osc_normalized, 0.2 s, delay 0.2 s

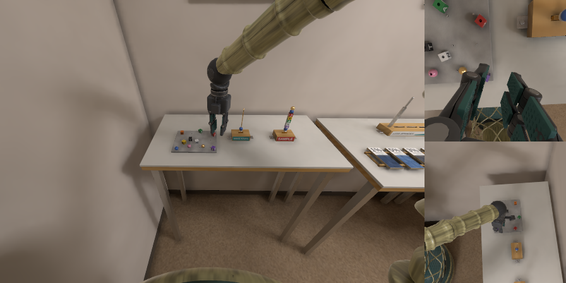R 709 -9 116, 0 0 -100, -33 -95 0, 30. Camera 136 2 497, 78 2 -62, 3 -100 0

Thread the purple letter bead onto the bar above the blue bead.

[-0.025, 0.025, -0.117, -0.003, -0.005, -0.032, 0.47]
